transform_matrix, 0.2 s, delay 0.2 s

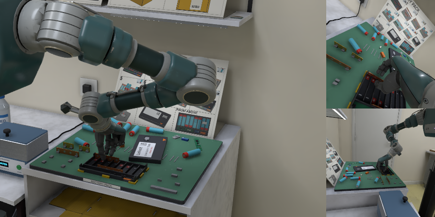R 385 -94 38, 4 2 -100, 100 -2 4, 19, tips 15 28 124, 24 63 126, 7 62 125, -10 40 64, -21 39 57. Base. Camera -780 -725 677, 88 34 -34, 37 -93 4
matrix: 0.017 0.999 0.036 0.385 1.000 -0.018 0.016 -0.094 0.016 0.036 -0.999 0.038; gripper: 0.019; thumb: 0.015 0.028 0.124; index: 0.024 0.063 0.126; middle: 0.007 0.062 0.125; ring: -0.010 0.040 0.064; little: -0.021 0.039 0.057
base: 0.000 0.000 0.000

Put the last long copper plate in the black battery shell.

matrix: 0.018 0.999 0.037 0.384 1.000 -0.018 0.016 -0.094 0.016 0.037 -0.999 0.050; gripper: 0.018; thumb: 0.015 0.031 0.125; index: 0.025 0.063 0.126; ring: -0.010 0.040 0.065; little: -0.022 0.040 0.059
